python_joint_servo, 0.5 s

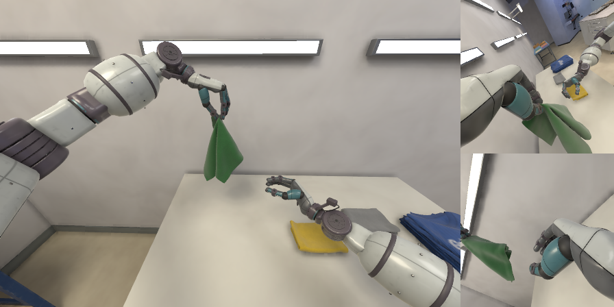R joints 32 58 -35 115 120 2 26, 672 -172 1078, 27 96 0, 96 -27 0, 33, tips 21 31 153, 30 84 155, 6 85 154. L joints 108 34 -67 75 120 -75 -42, 776 40 1353, 2 -26 -97, -7 96 -26, 0, tips 21 -45 153, 29 -64 155, 10 -64 157. Torso joints 524. Base. Head 0 30. Camera 172 0 1524, 87 0 -50, 0 -100 0
right.servo_j([0.560, 1.021, -0.618, 2.003, 2.094, 0.042, 0.452])
right.gripper.move(0.033)
right.move_thumb(0.021, 0.031, 0.153)
right.move_index(0.030, 0.084, 0.155)
right.move_middle(0.006, 0.085, 0.154)
left.servo_j([1.888, 0.587, -1.169, 1.314, 2.098, -1.301, -0.736])
left.gripper.move(0.000)
left.move_thumb(0.021, -0.045, 0.153)
left.move_index(0.029, -0.064, 0.155)
left.move_middle(0.010, -0.064, 0.157)
torso.move(0.524)
base.move(0.000, 0.000, 0.000)
head.move(0.001, 0.522)

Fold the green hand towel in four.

right.servo_j([0.532, 0.935, -0.544, 1.959, 2.075, -0.065, 0.452])
right.move_thumb(0.021, 0.031, 0.154)
right.move_index(0.030, 0.084, 0.154)
right.move_middle(0.006, 0.084, 0.154)
left.servo_j([1.888, 0.587, -1.169, 1.312, 2.099, -1.302, -0.738])
left.move_thumb(0.026, -0.082, 0.137)
left.move_index(0.029, -0.041, 0.143)
left.move_middle(0.007, -0.049, 0.148)
head.move(0.001, 0.524)
